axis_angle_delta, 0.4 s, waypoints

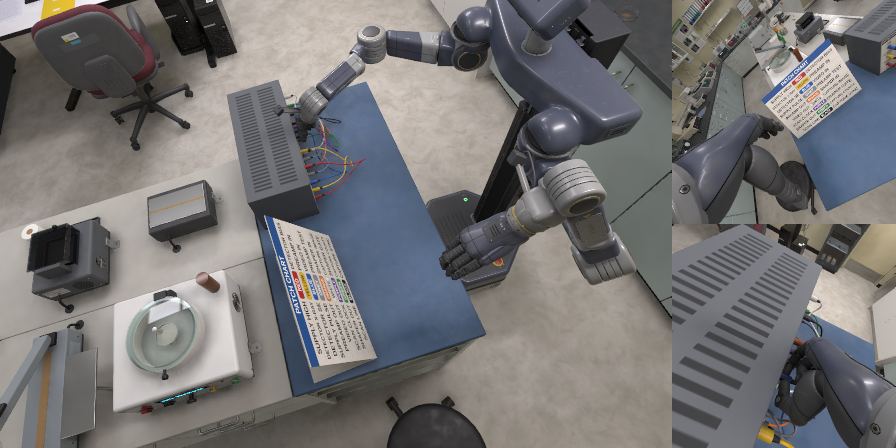R 649 -239 983, 25 20 -95, 0 -98 -21, 0, tips 16 36 105, 19 56 108, 7 45 62, -10 42 56, -22 42 51. L 375 431 1261, 0 0 -100, -100 0 0, 96, tips 15 12 123, 21 -106 124, 4 -106 125, -13 -107 122, -28 -104 102. Base. Camera 634 669 1994, -1 -47 -88, -96 26 -12

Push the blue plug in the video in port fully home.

right position: 0.2 0.0 0.0; rotation: 0.17 -0.44 0.88 0.5; thumb: 0.1 0.4 -0.1; index: 0.1 -0.5 -0.3; middle: 0.0 0.0 0.0; ring: 0.0 0.0 0.0; little: 0.0 0.0 0.0
left position: 0.2 0.1 -0.1; rotation: 0.20 0.95 0.24 0.1
base: 0.0 0.0 0.1
